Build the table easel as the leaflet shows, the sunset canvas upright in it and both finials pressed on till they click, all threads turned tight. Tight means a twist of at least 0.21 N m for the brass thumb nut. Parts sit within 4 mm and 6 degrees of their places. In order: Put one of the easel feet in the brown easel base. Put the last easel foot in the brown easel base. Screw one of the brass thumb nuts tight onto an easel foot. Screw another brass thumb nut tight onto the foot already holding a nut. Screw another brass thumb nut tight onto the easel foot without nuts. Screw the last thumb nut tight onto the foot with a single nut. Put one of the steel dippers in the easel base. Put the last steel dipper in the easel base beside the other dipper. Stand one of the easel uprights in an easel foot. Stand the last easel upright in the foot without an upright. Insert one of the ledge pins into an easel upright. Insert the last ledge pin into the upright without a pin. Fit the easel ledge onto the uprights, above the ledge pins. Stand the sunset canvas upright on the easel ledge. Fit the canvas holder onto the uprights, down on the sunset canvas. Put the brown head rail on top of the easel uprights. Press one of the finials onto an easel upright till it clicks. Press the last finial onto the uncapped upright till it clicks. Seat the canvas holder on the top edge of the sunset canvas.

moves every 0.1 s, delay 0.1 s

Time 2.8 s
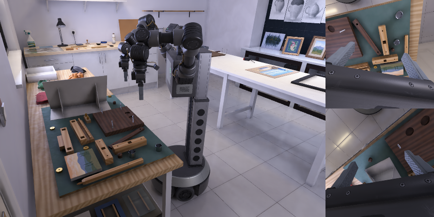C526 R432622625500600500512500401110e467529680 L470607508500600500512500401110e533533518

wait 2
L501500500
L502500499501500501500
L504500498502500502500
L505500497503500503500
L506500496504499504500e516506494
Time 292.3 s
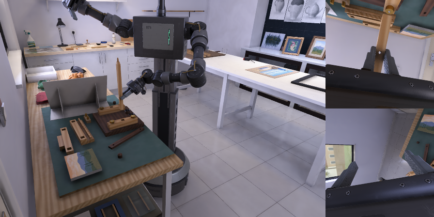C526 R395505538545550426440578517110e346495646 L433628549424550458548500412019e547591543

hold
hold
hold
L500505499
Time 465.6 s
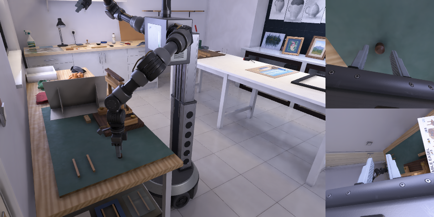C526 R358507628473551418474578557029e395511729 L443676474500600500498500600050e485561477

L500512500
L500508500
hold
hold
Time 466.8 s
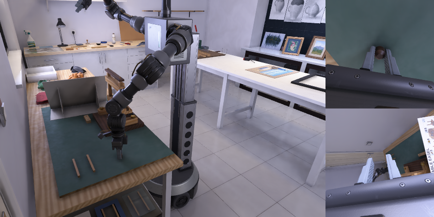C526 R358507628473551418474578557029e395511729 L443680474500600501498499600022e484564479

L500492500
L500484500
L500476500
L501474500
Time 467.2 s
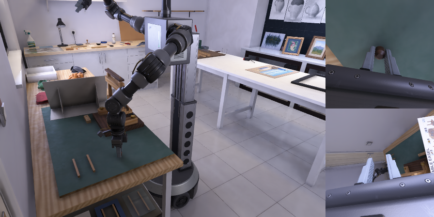C526 R358507628473551418474578557029e395511729 L443677474500600500498500600022e485562477

L500478500
L500486500
L500494500
hold
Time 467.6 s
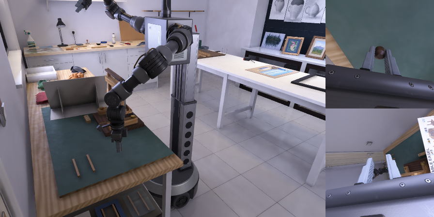C526 R358507628473551418474578557029e395511729 L443669474500600500498500600022e488556475

hold
hold
L500491502500503500500
L500480505500506500500
L499462508500512500500
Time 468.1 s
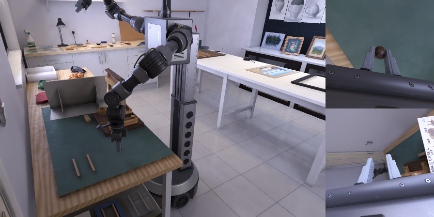C526 R358507628473551418474578557029e395511729 L443667475500600500500500600022e488554474

L499448511500516500500e507462492
L499438514500519500500e509454493
L500434515500521500500
L499433516500522499500
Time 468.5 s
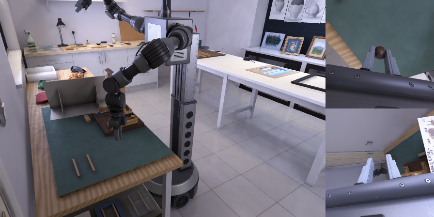C526 R358507628473551418474578557029e395510729 L443648479499600500521500598022e492538471

L499433515500522499500
L499432515500521499500
L499431515500521499500
L499432515500522499500e506457506
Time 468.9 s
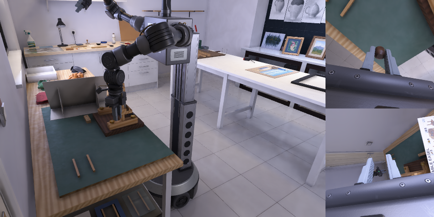C526 R358507628473551418474578557029e395511729 L442626484499600500545500589022e495527471

L499432516500522499500e505456509
L499436519500522499500
L498440525500522499500e500457514
L497455535500521499500e492460518
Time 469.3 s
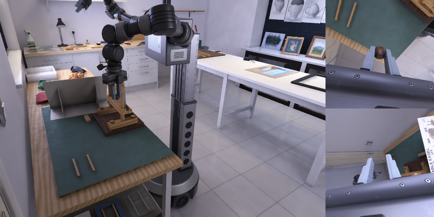C526 R358507628473551418474578557029e395511729 L442600490499600500568501573022e497511473

L495469547500519499500e485467519
L494484559500514499500e475478520
L493493567501509500500e468485522
L493499570
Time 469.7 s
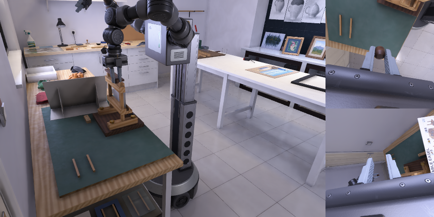C526 R358507628473551418474578557029e395511729 L440587509500600499584501554022e489497482

L493500570501502500500
L494500568
L495500563
L496501549
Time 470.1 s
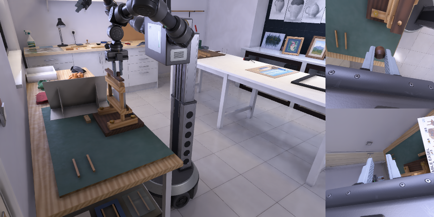C526 R358507628473551418474578557029e395511729 L437586532500600499586501551022e477495491

L497500534e480495522
L499500517
L500500506
hold
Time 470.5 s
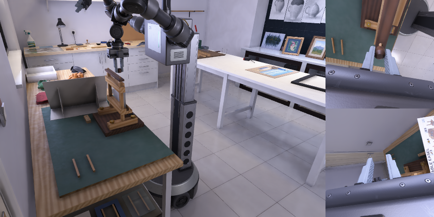C526 R357507629473551418474578557029e395511729 L436587547500600499586500551022e468493500

hold
hold
hold
L500501500
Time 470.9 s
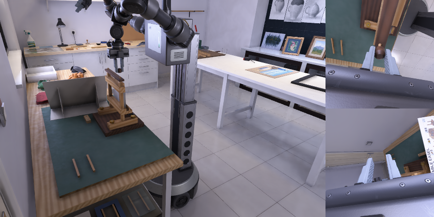C526 R358507628473551418474578557029e395511729 L436587547500600500586500551022e468493500

L500503499
L501505499
L501506499
L501506499
